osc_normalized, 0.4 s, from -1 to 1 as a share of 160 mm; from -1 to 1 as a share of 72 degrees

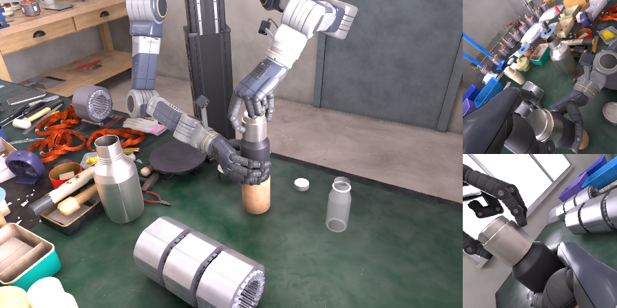R 613 -5 148, 34 93 -13, 94 -34 0, 43, tips 16 19 123, 22 78 125, 4 76 124, -12 80 121, -27 87 109. L 609 -31 251, -2 3 -100, -23 97 3, 56, tips 15 -11 124, 23 -82 125, 6 -81 125, -10 -43 56, -22 -42 51. Camera 1317 -234 646, -82 17 -55, 24 97 -5

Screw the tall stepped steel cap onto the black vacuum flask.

[0.000, 0.000, 0.000, 0.000, 0.000, 0.000, 0.42, 0.000, 0.000, 0.000, 0.000, 0.000, 0.000, 0.000, 0.000, 0.000, 0.000, 0.000, 0.000, 0.000, 0.000, 0.000, -0.004, 0.001, -0.001, 0.010, -0.010, 0.541, -0.44, 0.000, 0.018, 0.000, 0.000, -0.016, 0.000, 0.000, -0.018, 0.000, 0.000, 0.013, 0.038, -0.001, 0.005, 0.020]
